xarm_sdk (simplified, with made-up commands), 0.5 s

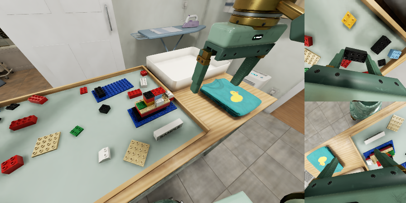R 380 -227 201, 0 0 -100, 0 100 0, 110. L 522 456 77, 0 0 -100, 81 59 0, 62. Base. Head -14 46. Camera 218 -19 352, 67 -17 -72, -25 -97 0
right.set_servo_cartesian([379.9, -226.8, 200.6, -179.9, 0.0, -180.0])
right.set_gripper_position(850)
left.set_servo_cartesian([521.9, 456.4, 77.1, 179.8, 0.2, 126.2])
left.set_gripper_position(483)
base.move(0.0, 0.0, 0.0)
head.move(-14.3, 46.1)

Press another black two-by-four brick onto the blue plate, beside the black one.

right.set_servo_cartesian([380.7, -227.1, 200.1, -179.9, -0.1, -180.0])
left.set_servo_cartesian([573.3, 324.5, 84.3, 179.9, 0.1, 121.5])
left.set_gripper_position(408)
